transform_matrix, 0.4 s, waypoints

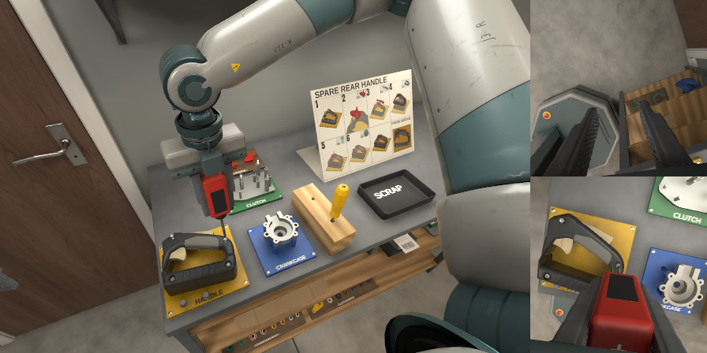R 463 -74 203, -1 -1 -100, 5 -100 1, 42. L 441 317 163, 0 0 -100, 97 -25 0, 51. Base. Head -24 44. Camera 131 -31 595, 65 -29 -70, -41 -91 0
right matrix: 0.999 0.052 -0.009 0.463 0.052 -0.999 -0.011 -0.074 -0.009 0.010 -1.000 0.203; gripper: 0.042
left matrix: 0.253 0.967 -0.001 0.441 0.967 -0.253 0.001 0.317 0.000 -0.001 -1.000 0.163; gripper: 0.051
base: 0.000 0.000 0.000
head: -0.418 0.769

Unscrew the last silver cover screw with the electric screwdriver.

right matrix: 0.999 0.051 -0.009 0.469 0.051 -0.999 -0.009 -0.156 -0.009 0.008 -1.000 0.245; gripper: 0.032
left matrix: 0.789 0.615 0.000 0.433 0.615 -0.789 0.001 0.248 0.000 -0.001 -1.000 0.163
